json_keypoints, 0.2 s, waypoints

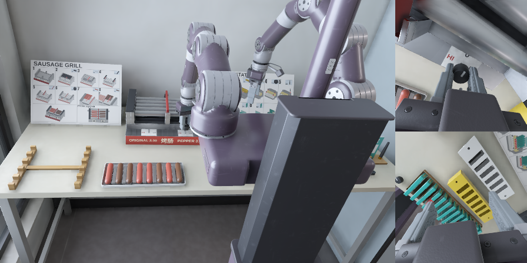R 478 -75 1100, 0 0 -100, 87 -50 0, 94. L 523 199 912, -1 -1 -100, 34 -94 0, 28. Base. Camera -608 362 1610, 83 -16 -53, -13 -99 10
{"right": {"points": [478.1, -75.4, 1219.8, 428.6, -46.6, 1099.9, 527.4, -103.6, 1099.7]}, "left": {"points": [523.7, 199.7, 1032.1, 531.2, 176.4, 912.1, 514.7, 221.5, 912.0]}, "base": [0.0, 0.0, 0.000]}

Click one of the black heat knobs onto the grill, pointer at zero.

{"right": {"points": [476.6, -75.9, 1220.5, 428.4, -47.2, 1100.1, 526.9, -104.5, 1101.0]}, "left": {"points": [523.1, 198.9, 1014.3, 526.0, 188.8, 894.3, 519.2, 207.6, 894.3]}, "base": [-0.7, -0.7, 0.000]}
